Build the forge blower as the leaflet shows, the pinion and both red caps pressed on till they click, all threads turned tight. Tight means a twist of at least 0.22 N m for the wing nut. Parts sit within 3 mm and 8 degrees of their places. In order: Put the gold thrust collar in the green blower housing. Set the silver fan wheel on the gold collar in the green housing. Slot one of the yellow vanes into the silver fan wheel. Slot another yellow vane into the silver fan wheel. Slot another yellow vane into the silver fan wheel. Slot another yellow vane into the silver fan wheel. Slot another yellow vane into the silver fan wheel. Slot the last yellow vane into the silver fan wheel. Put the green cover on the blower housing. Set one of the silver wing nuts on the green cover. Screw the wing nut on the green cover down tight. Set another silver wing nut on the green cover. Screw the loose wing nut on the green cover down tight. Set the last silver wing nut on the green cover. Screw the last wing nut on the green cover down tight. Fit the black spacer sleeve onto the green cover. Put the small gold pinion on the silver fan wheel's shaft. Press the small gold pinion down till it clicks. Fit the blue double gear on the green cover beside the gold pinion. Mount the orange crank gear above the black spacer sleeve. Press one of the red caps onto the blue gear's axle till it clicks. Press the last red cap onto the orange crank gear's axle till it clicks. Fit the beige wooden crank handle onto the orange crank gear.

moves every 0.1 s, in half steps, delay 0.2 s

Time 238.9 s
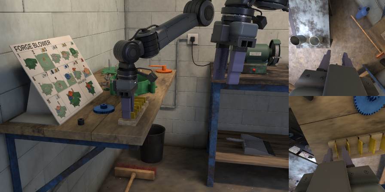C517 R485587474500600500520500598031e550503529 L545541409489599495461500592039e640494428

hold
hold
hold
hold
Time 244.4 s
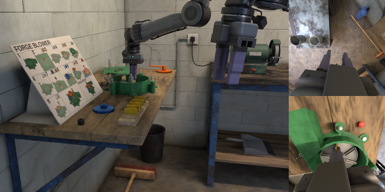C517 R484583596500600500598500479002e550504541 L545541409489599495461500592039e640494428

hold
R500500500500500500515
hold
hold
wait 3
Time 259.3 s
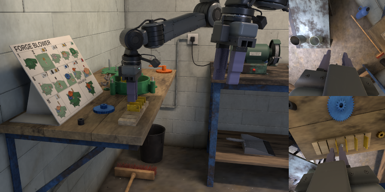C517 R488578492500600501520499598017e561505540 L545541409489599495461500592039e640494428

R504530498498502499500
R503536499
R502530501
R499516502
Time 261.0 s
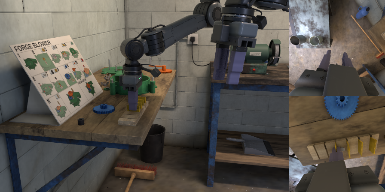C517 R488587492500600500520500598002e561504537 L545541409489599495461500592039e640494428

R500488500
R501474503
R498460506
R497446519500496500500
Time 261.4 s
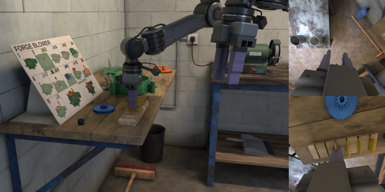C517 R488585492500600500520500598002e561504538 L545541409489599495461500592039e640494428

R494436534500494500500
R490434554500492500500
R486440570500488500500
R483456583500486500500
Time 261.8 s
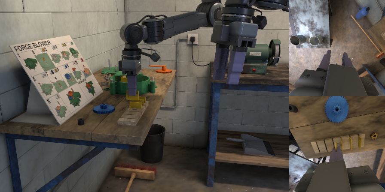C517 R487572497500600499517501598002e564504542 L545541409489599495461500592039e640494428

R481472591501484498500
R480486597503482499500
R478496604502482501500
R477500605500484500500
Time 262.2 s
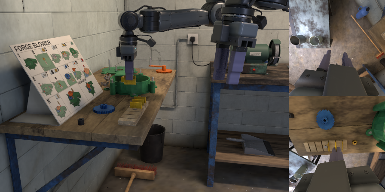C517 R484564516500600500506500600002e569504545 L545541409489599495461500592039e640494428

R478500604500484500500
R478500604502482501500
R479500606502482501500
R477502605502482501500
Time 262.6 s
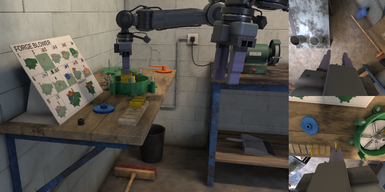C517 R479563539500600499493501600002e570504542 L545541409489599495461500592039e640494428

R478506601502482501500
R480518597502484501500
R483536590500486500500
R484550576500488500500
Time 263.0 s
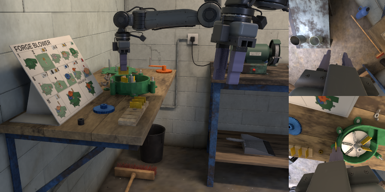C517 R474565562499600500479500598002e563504540 L545541409489599495461500592039e640494428

R486558563502490501500
R490552547502492501500
R494536530500494500500
R494520515
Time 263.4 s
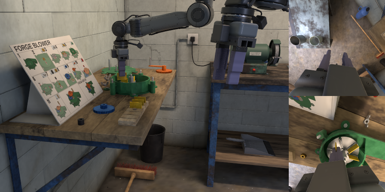C517 R471576578500600500471500596002e555504546 L545541409489599495461500592039e640494428

R498508506
hold
hold
hold
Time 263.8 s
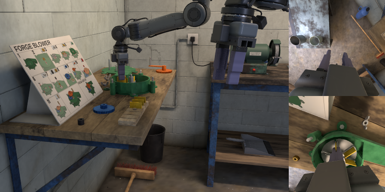C517 R470580581499600500469500595002e552504549 L545541409489599495461500592039e640494428

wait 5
R500502500500498500500
R501504498503494499500
R501506498503494499500
R501510498500496500500
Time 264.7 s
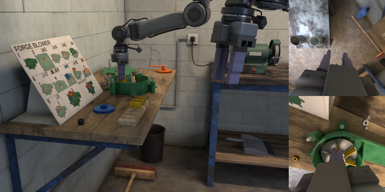C517 R470580581500600500468500595002e552504549 L545541409489599495461500592039e640494428

R498512499
R497510501500502500500
R499510502500504500500
R499508502500504500500
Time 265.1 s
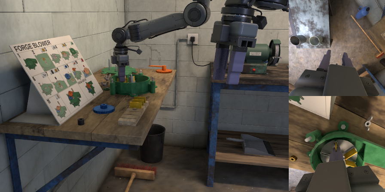C517 R471582580500600500465500594002e552504550 L545541409489599495461500592039e640494428

R501506503500504500500
hold
hold
R500500500
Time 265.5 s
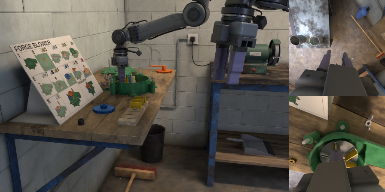C517 R470584581500600500468500595002e552504550 L545541409489599495461500592039e640494428

hold
hold
hold
hold
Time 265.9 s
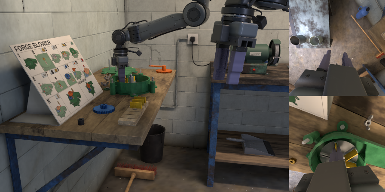C517 R470584581500600500468499595002e552504550 L545541409489599495461500592039e640494428

R500500500500500500515
hold
hold
hold
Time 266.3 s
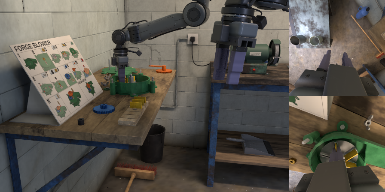C517 R470584581500600500468500595002e552504550 L545541409489599495461500592039e640494428

hold
hold
hold
R500494500
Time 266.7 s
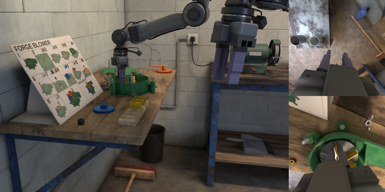C517 R470584581500600500468499595017e552504550 L545541409489599495461500592039e640494428

R500486500
R501472496
R502458489500502500500
R507456471500506500500
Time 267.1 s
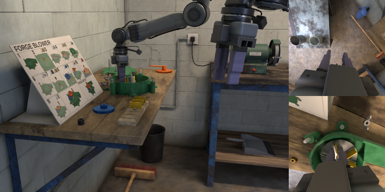C517 R470582581500600500468499595017e552504550 L545541409489599495461500592039e640494428

R513462449500508500500
R521478423500514500500
R525492406500518500500
R528500395498520499500
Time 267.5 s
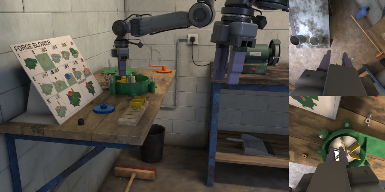C517 R472573572499600501473499596017e557504545 L545541409489599495461500592039e640494427

R525500391498520499500
R525500391500520500500
R527502393500518500500
R529504394500518500500
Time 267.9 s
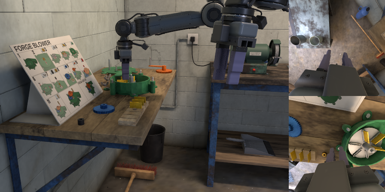C517 R478572549500600501488499599017e567504542 L545541409489599495461500592039e640494427

R526504394500520500500
R526510394498520499500
R526516394498520499500
R525518399500518500500
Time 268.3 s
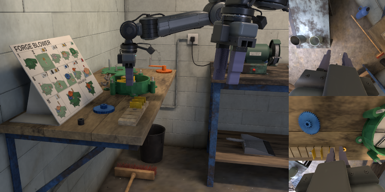C517 R484573526500600501503499600017e571504544 L545541409489599495461500592039e640494427

R523518409499516502500
R517516432499512502500
R511510455498508499500
R506504477
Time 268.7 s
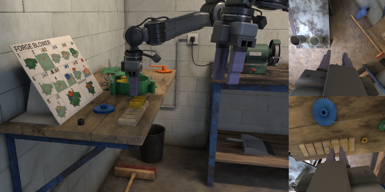C517 R489577505500600501516499599017e569504544 L545541409489599495461500592039e640494427

R501502491500502500500
hold
hold
hold
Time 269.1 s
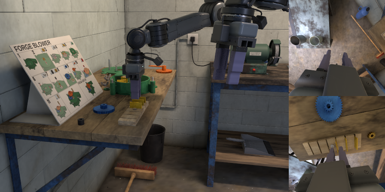C517 R490578500500600501519499598017e567504542 L545541409489599495461500592039e640494427

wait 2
R500508500
R499518502498500499500
R499530502
R498536499
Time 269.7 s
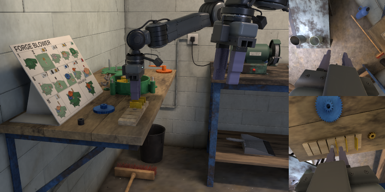C517 R490580500500600501519499598017e567504542 L545541409489599495461500592039e640494428

R500530500
R500518500499502502500
hold
R500502500500500500500
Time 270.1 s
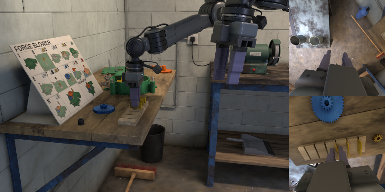C517 R490586500500600500519500598017e567504539 L545541409489599495461500592039e640494427

R500500500
hold
hold
R500500500500500500483
hold
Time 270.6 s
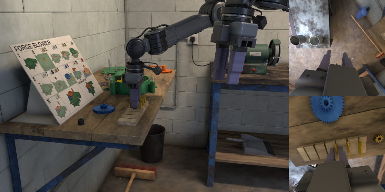C517 R490587500500600500520500598017e567504538 L545541409489599495461500592039e640494427

hold
hold
hold
hold
R500494500
